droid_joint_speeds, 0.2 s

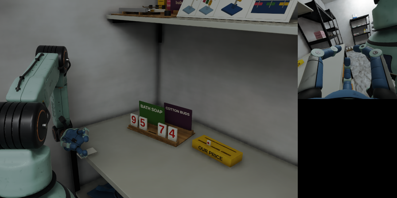R joints -39 66 104 -29 109 -46, 233 60 968, -38 -90 20, -71 14 -69, 36, tips 0 -26 146, 22 13 146, -22 13 147. Torso joints 315. Base. Camera -326 -605 1451, 78 52 -34, 55 -83 0

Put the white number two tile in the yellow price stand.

[-0.13, 0.05, 0.07, -0.13, -0.03, -0.31, 0.75, 0.000, 0.000, 0.000, 0.000, 0.000, 0.000, 0.000, 0.000, 0.000, 0.000, 0.000, 0.000, 0.00]
